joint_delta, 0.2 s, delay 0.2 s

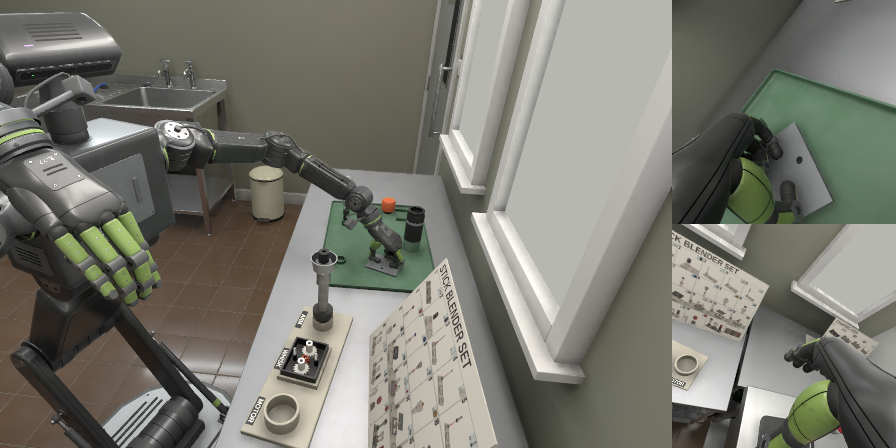R joints 2 137 28 116 120 -62 44, 391 -244 443, 0 0 -100, 100 0 0, 96, tips 15 -12 123, 21 106 124, 4 106 125, -13 107 122, -28 104 102. L joints 56 66 -75 70 84 -32 -2, 541 483 3, 0 1 -100, -100 8 0, 16, tips 17 -25 106, 18 -68 107, 6 -44 68, -10 -40 61, -21 -40 55. Torso joints 445. Base. Camera 757 -478 721, -32 80 -51, 92 39 3

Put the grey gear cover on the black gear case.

R500500500500500500500500 L505508502512495492507485t501495499i501504499m500500495r500499496l500499497 B500500500
